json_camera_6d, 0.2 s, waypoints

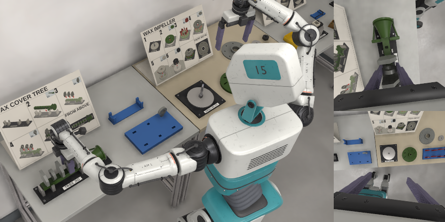R 276 -292 1791, -7 64 77, 89 -31 34, 128. L -416 232 1773, -7 64 77, 64 62 -45, 47. Base. Camera 1631, 7 -64 -77
{"right": {"position": [0.276, -0.292, 1.791], "rotation": [-0.457, -0.703, 0.544, 0.886, -0.311, 0.343], "gripper": 0.128}, "left": {"position": [-0.416, 0.232, 1.773], "rotation": [0.764, -0.460, 0.453, 0.641, 0.618, -0.455], "gripper": 0.047}, "base": [0.000, 0.000, 0.000]}

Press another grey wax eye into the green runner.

{"right": {"position": [0.276, -0.292, 1.791], "rotation": [-0.457, -0.703, 0.544, 0.886, -0.311, 0.343], "gripper": 0.128}, "left": {"position": [-0.416, 0.234, 1.775], "rotation": [0.764, -0.460, 0.453, 0.641, 0.618, -0.455], "gripper": 0.037}, "base": [0.000, 0.000, 0.000]}
